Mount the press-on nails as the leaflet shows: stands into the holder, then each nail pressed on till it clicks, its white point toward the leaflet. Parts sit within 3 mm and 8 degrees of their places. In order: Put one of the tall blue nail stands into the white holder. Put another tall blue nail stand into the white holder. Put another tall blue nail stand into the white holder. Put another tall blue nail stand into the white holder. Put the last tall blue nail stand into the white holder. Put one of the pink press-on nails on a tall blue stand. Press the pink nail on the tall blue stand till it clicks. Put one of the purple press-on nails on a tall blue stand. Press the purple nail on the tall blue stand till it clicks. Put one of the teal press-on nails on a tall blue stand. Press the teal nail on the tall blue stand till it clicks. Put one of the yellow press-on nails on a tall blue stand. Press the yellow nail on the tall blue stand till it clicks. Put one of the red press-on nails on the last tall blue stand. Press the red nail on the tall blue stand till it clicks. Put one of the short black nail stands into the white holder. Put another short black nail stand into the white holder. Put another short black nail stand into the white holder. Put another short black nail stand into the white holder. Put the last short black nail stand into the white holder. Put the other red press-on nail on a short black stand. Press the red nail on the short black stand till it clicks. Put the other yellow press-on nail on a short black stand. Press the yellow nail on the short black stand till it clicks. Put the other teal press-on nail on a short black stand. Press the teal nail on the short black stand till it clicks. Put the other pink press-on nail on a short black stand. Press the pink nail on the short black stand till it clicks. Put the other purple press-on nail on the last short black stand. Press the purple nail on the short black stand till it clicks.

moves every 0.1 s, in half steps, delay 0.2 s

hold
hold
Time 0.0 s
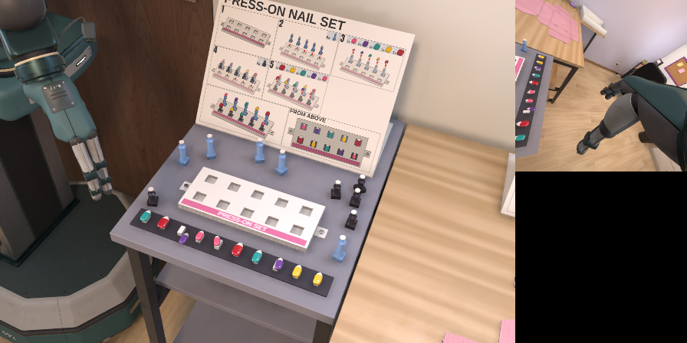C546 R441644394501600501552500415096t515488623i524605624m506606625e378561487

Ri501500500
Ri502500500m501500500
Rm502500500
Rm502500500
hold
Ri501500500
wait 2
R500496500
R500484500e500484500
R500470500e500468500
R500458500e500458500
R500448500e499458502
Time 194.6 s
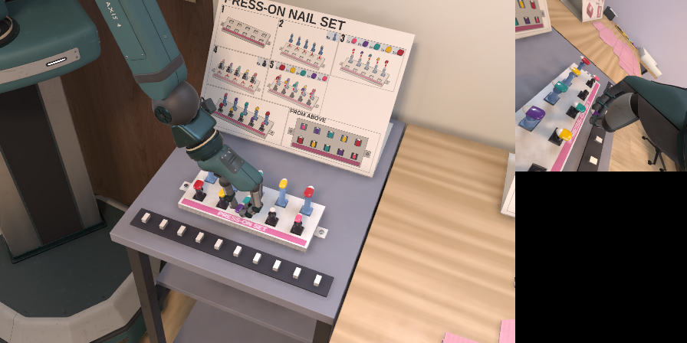C546 R499691417499600500590501455009t515533624i524557625m506557625e431562447

R542502508
R523506506501498498500
R510506503
hold
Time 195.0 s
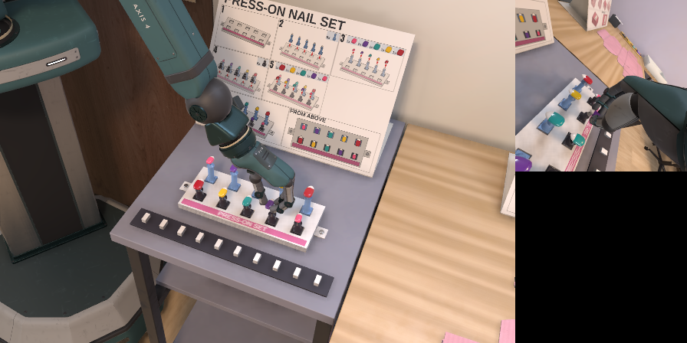C546 R512691419499600499592500460009t515533624i524557625m506557625e436567449

hold
hold
R500512500498498499500
R500522500
R500516500499498502500
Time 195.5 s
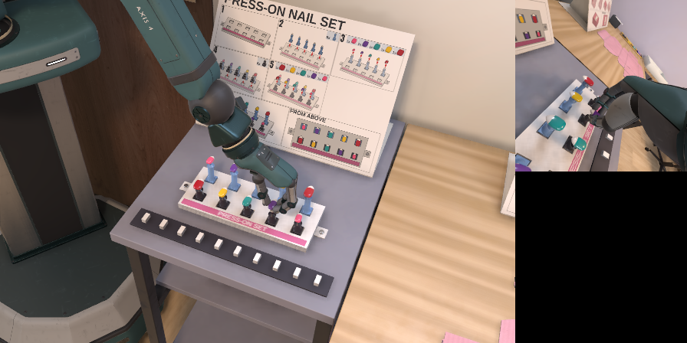C546 R512692419500600499592500460009t515533624i524557625m506557625e437568449

hold
R500500500
R500500500
hold
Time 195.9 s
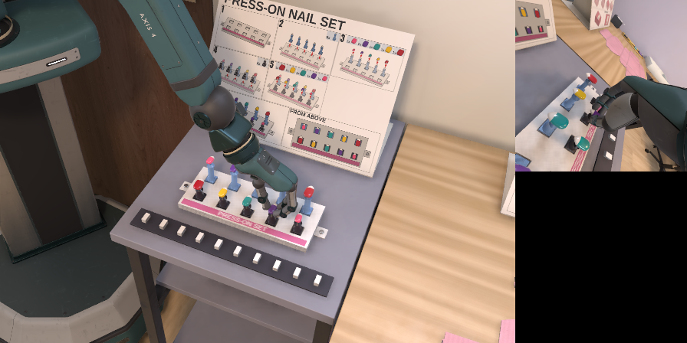C546 R512695419499600498592500461009t515533624i524557625m506557625e438570448

Rt500501500i500499500m500499500
Rt500499500i500501500m500501500
Rt500497500i500503500m500503500
Rt500497500m500503500
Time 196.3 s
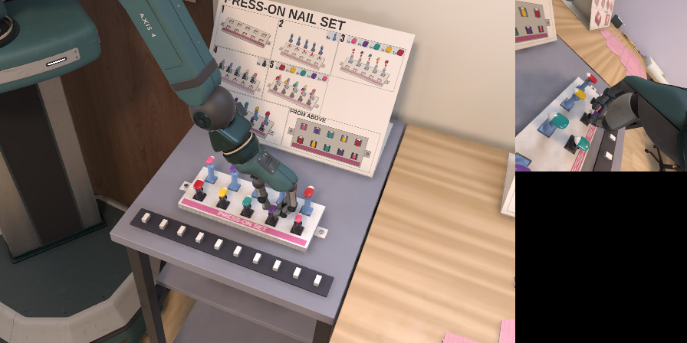C546 R512695419499600498592500461009t515533624i524557625m506557626e438570448

Ri500503500
Rt500501500i500502500m500504500
Rt500501500i500502500
Rm500502500
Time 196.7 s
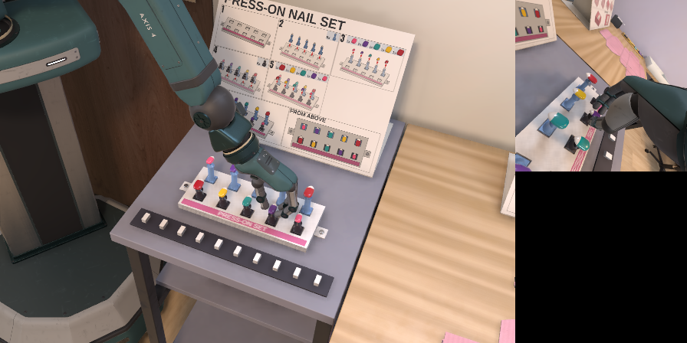C546 R512695419499600498592500461015t515530624i524560625m506560626e438570448

R500498500
hold
R500492500
R500486500
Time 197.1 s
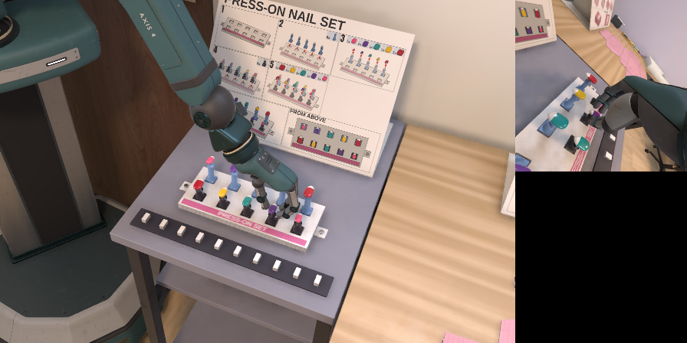C546 R512694419499600498592500461016t515531624i524562625m506563626e438570448

R503486500
R503488500503502500500
hold
hold
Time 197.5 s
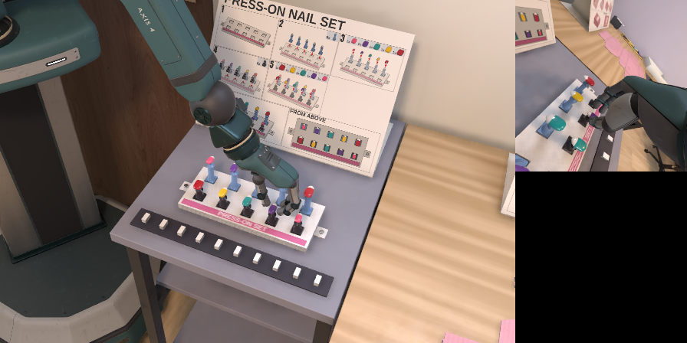C546 R513692419499600499592500461016t515531624i524562625m506563626e437568449

R500500500
hold
R501500498
R508500493500502500500
R513500487501502498500
R513500487501502498500
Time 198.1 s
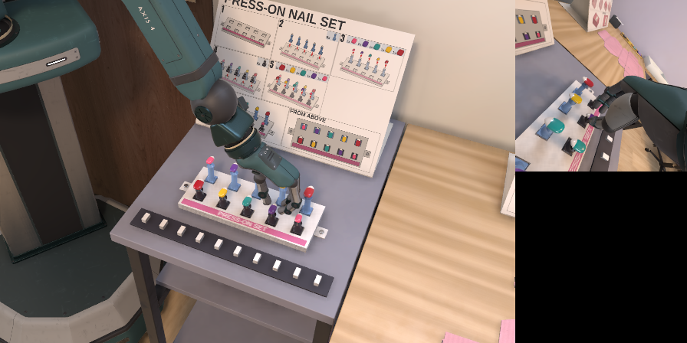C546 R513691419499600499592500460016t515531624i524562625m506563626e437568449

R510500490501502498500
R507504495
R501506498500500500500
R500508500
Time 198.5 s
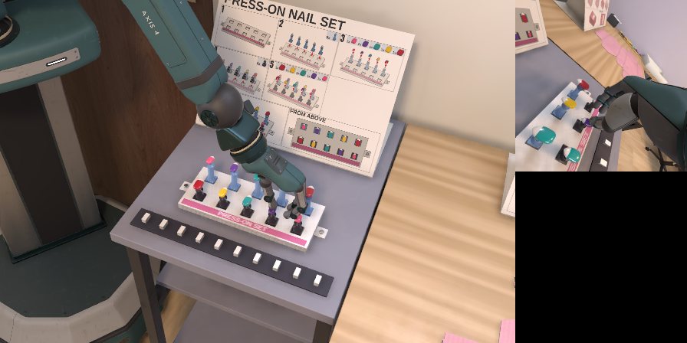C546 R516692417500600500591500458016t515531624i524562625m506563626e438570448

R497510500
R497514500
R497516500
hold
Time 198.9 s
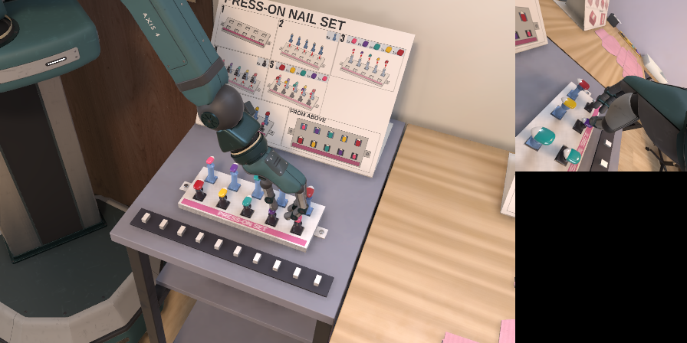C546 R516692417500600500591500459016t515532624i524562625m506563626e438571448

hold
R500504500t499489500i500510500m500509499
R498494499t499487500
R490478497500500500500t499486500m500508500
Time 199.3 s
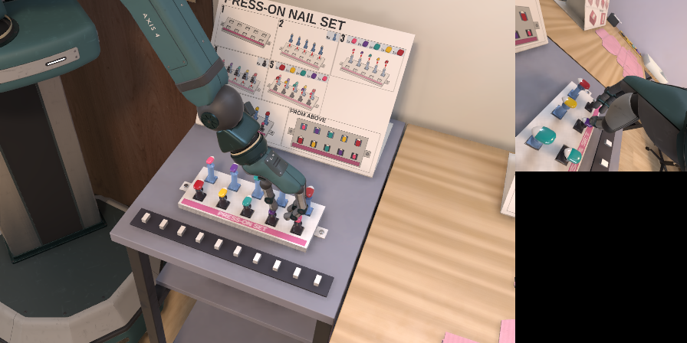C546 R516692417500600500591500459016t515532624i524562625m506563626e439571448

R475462495500502503500t500493500
R452450492503506505500t501500500
R430444487505508509500t501503500
R416444486506510512500
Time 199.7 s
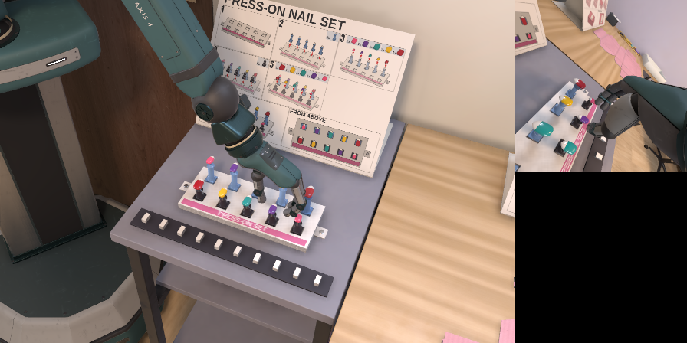C546 R512687416498600501591502458039t514518624i524572625m506572625e436567448

R412446485506510512500t500502500
R410448484506512512500
R410452484507512513500
R409456482507512513500
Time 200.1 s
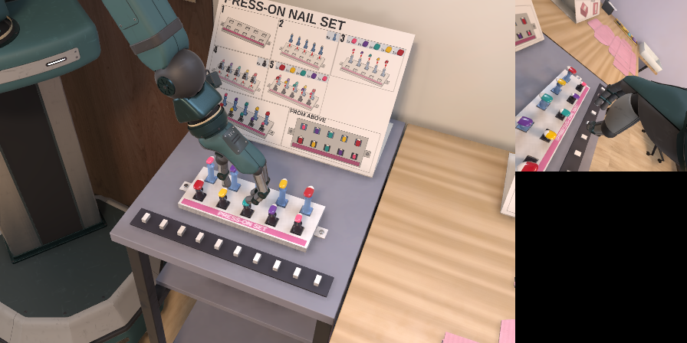C546 R494675413491600505587510451036t515521624i524572625m506572625e424554449

R413460483508514512500
R428474488507512511500
R448488488504508508500
R471498492503504505500
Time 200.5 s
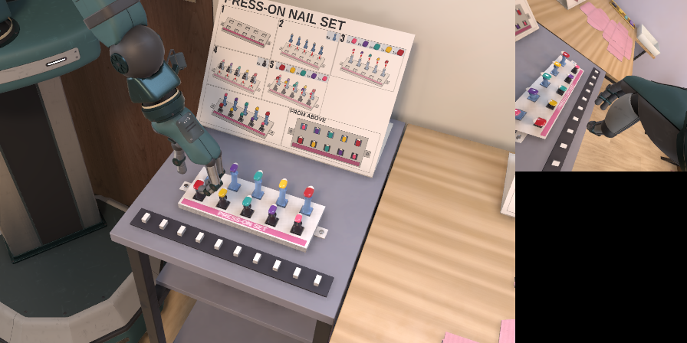C546 R476666411485598511580519444035t515522624i524572625m506572625e411544452

R488502496
hold
hold
hold
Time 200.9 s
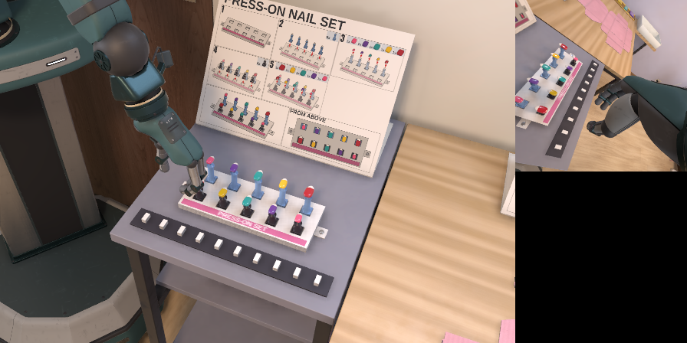C546 R470665410482597514578523442035t515522624i524572625m506572625e407542452

R498500499
hold
hold
hold
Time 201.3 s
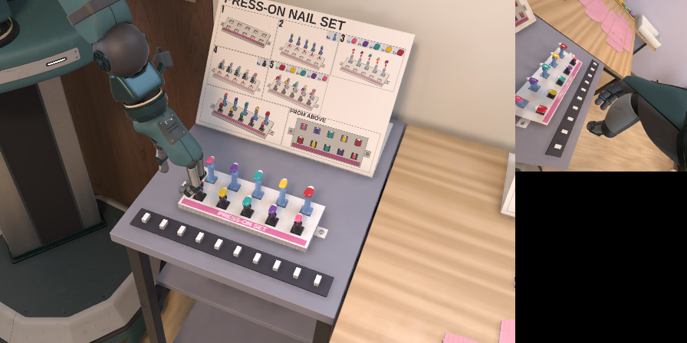C546 R470665410482597514578523442035t515522624i524572625m506572625e407542452

hold
hold
hold
hold
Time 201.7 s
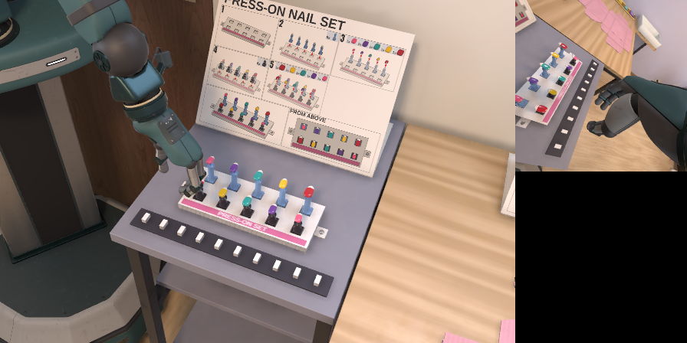C546 R470665410482597514578523442035t515522624i524572625m506572625e407542452

done
